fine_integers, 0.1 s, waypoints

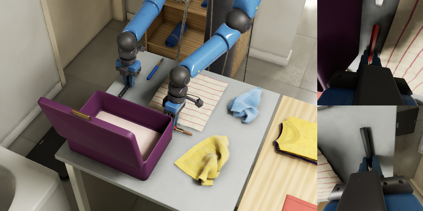R 438 -186 16, 0 0 -100, 6 -100 0, 16. L 555 85 18, 22 0 -98, -98 -5 -22, 15. Base. Camera 1448 541 1225, -58 -34 -74, -50 87 0
43785,-18623,1583,31371,931,44,1582,55524,8479,1812,-21571,20588,-2337,1468,0,0,0

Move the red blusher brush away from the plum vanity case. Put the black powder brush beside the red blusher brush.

43746,-18659,1557,31378,789,115,996,55528,8490,1779,-21675,20560,-2216,994,-66,-47,0
